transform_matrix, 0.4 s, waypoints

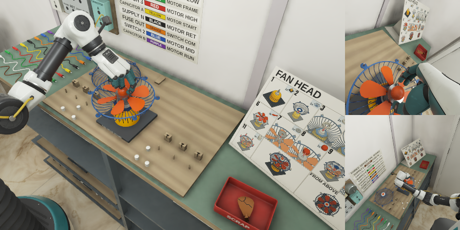R 491 -459 172, 2 1 -100, 1 -100 -1, 44, tips 15 17 124, 24 76 126, 6 77 125, -10 41 65, -22 40 58. Base. Camera -34 -890 731, 62 29 -72, 44 -90 1
matrix: 1.000 0.008 0.019 0.491 0.008 -1.000 0.008 -0.459 0.019 -0.008 -1.000 0.172; gripper: 0.044; thumb: 0.015 0.017 0.124; index: 0.024 0.076 0.126; middle: 0.006 0.077 0.125; ring: -0.010 0.041 0.065; little: -0.022 0.040 0.058
base: 0.000 0.000 0.000

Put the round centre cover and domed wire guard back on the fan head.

matrix: 0.993 0.114 0.020 0.500 0.114 -0.993 0.004 -0.453 0.020 -0.002 -1.000 0.189; thumb: 0.015 0.016 0.125; index: 0.024 0.076 0.125; ring: -0.010 0.041 0.066; little: -0.022 0.040 0.059
